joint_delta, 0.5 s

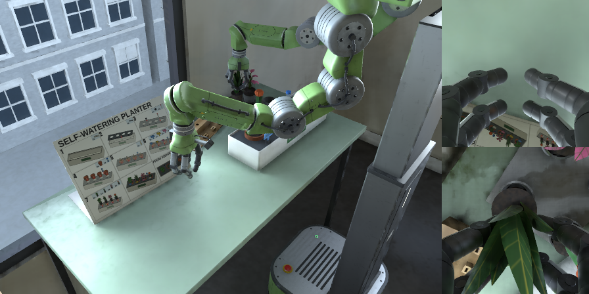R joints -12 39 26 21 148 104 -66, 648 -75 944, 0 0 -100, -70 -71 0, 25, tips 19 -17 146, 18 24 146, -18 5 143, -18 -5 143. L joints 51 -10 56 67 118 150 -6, 344 519 1000, 0 0 -100, -28 96 0, 16, tips 19 16 147, 18 -16 146, -18 -16 147, -18 16 146. Torso joints 834. Base. Camera -309 1069 1744, 54 -58 -61, -73 -68 0

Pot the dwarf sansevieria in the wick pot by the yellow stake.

R439303740586397691538485t500518492i500474490m500483490r500517491 L500501498501500499501501t500500499i500500500m500500500r500500500 B500500500
